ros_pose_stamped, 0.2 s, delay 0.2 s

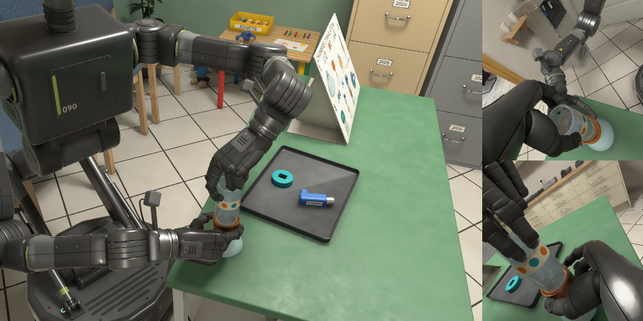R 542 67 76, -32 88 -34, 94 34 0, 35, tips 18 12 125, 16 79 125, 6 45 63, -10 42 56, -22 41 51. L 539 75 171, -1 -1 -100, 16 99 -2, 43, tips 22 -17 124, 24 -75 126, 4 -74 125, -10 -43 56, -22 -42 51. Base. Camera 986 -378 729, -54 58 -61, 70 71 6
right_pose: {position: {x: 0.5420, y: 0.0673, z: 0.0757}, orientation: {x: -0.469, y: -0.670, z: -0.331, w: 0.470}}
right_gripper: {position: 0.0353}
right_thumb: {thumb_x: 0.0184, thumb_y: 0.0117, thumb_z: 0.1248}
right_index: {index_x: 0.0157, index_y: 0.0788, index_z: 0.1253}
right_middle: {middle_x: 0.0062, middle_y: 0.0450, middle_z: 0.0628}
right_ring: {ring_x: -0.0100, ring_y: 0.0425, ring_z: 0.0560}
right_little: {little_x: -0.0216, little_y: 0.0414, little_z: 0.0509}
left_pose: {position: {x: 0.5393, y: 0.0751, z: 0.1710}, orientation: {x: -0.081, y: -0.997, z: 0.008, w: 0.006}}
left_gripper: {position: 0.0426}
left_thumb: {thumb_x: 0.0223, thumb_y: -0.0172, thumb_z: 0.1244}
left_index: {index_x: 0.0235, index_y: -0.0752, index_z: 0.1255}
left_middle: {middle_x: 0.0043, middle_y: -0.0745, middle_z: 0.1248}
left_ring: {ring_x: -0.0098, ring_y: -0.0432, ring_z: 0.0560}
left_little: {little_x: -0.0218, little_y: -0.0418, little_z: 0.0505}
base: {forward: 0.0000, left: 0.0000, turn_left: 0.000}

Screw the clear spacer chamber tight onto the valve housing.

right_pose: {position: {x: 0.5422, y: 0.0663, z: 0.0752}, orientation: {x: -0.465, y: -0.674, z: -0.326, w: 0.472}}
right_gripper: {position: 0.0201}
right_thumb: {thumb_x: 0.0143, thumb_y: 0.0367, thumb_z: 0.1198}
right_index: {index_x: 0.0178, index_y: 0.0561, index_z: 0.1212}
right_middle: {middle_x: 0.0062, middle_y: 0.0451, middle_z: 0.0628}
right_ring: {ring_x: -0.0105, ring_y: 0.0421, ring_z: 0.0565}
right_little: {little_x: -0.0211, little_y: 0.0411, little_z: 0.0518}
left_pose: {position: {x: 0.5396, y: 0.0751, z: 0.1694}, orientation: {x: -0.089, y: -0.996, z: 0.008, w: 0.006}}
left_gripper: {position: 0.0469}
left_thumb: {thumb_x: 0.0230, thumb_y: -0.0146, thumb_z: 0.1244}
left_index: {index_x: 0.0236, index_y: -0.0770, index_z: 0.1255}
left_middle: {middle_x: 0.0041, middle_y: -0.0757, middle_z: 0.1248}
left_ring: {ring_x: -0.0099, ring_y: -0.0434, ring_z: 0.0559}
left_little: {little_x: -0.0213, little_y: -0.0414, little_z: 0.0514}
base: {forward: 0.0000, left: 0.0001, turn_left: 0.000}
